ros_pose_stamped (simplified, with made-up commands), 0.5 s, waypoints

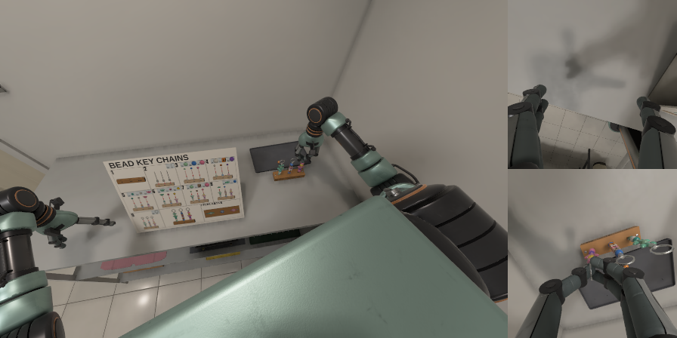R 436 -426 926, 0 0 -100, 54 84 0, 0, tips 0 -4 145, 12 5 146, -12 6 146. L 523 420 875, 0 0 -100, 0 -100 0, 126, tips 0 75 145, 12 -74 147, -12 -74 147. Base. Camera 119 -32 1486, 52 -26 -81, -44 -90 0
right_pose: {position: {x: 0.4361, y: -0.4265, z: 0.9255}, orientation: {x: 0.280, y: 0.960, z: 0.000, w: 0.003}}
right_gripper: {position: 0.0000}
right_thumb: {thumb_x: 0.0000, thumb_y: -0.0045, thumb_z: 0.1445}
right_index: {index_x: 0.0115, index_y: 0.0047, index_z: 0.1457}
right_middle: {middle_x: -0.0115, middle_y: 0.0056, middle_z: 0.1464}
left_pose: {position: {x: 0.5228, y: 0.4199, z: 0.8752}, orientation: {x: -1.000, y: 0.000, z: 0.001, w: 0.000}}
left_gripper: {position: 0.1261}
left_thumb: {thumb_x: 0.0000, thumb_y: 0.0751, thumb_z: 0.1454}
left_index: {index_x: 0.0115, index_y: -0.0741, index_z: 0.1465}
left_middle: {middle_x: -0.0115, middle_y: -0.0741, middle_z: 0.1465}
base: {forward: 0.0000, left: 0.0000, turn_left: 0.000}

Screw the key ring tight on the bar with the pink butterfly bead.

right_pose: {position: {x: 0.4378, y: -0.4286, z: 0.9256}, orientation: {x: 0.745, y: 0.667, z: -0.001, w: 0.003}}
right_gripper: {position: 0.0002}
right_thumb: {thumb_x: 0.0000, thumb_y: 0.0050, thumb_z: 0.1400}
right_index: {index_x: 0.0115, index_y: -0.0015, index_z: 0.1431}
right_middle: {middle_x: -0.0115, middle_y: -0.0036, middle_z: 0.1422}
left_pose: {position: {x: 0.5230, y: 0.4200, z: 0.8750}, orientation: {x: -1.000, y: 0.000, z: 0.001, w: 0.000}}
base: {forward: 0.0000, left: -0.0002, turn_left: 0.000}
